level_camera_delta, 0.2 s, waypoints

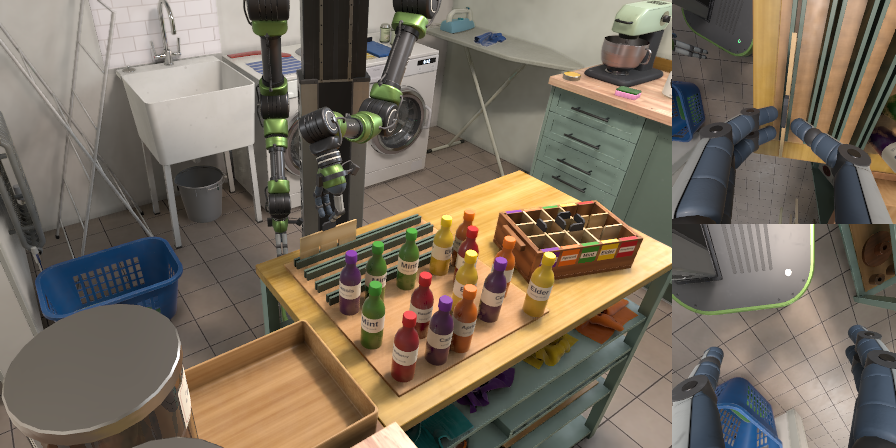R -189 1158 1548, 1 100 -9, 15 -9 -98, 126, tips 0 -75 146, 12 74 147, -12 74 147. L -8 725 1121, -5 100 8, 54 9 -83, 14, tips 0 16 145, 12 -15 147, -12 -15 147. Base. Camera 1731, 1 56 83, 100 -1 0

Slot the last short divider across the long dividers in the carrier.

R500500500499500500500i500500500m500500500 L500528504500500500491t500497500i500505500m500505500 B500501500
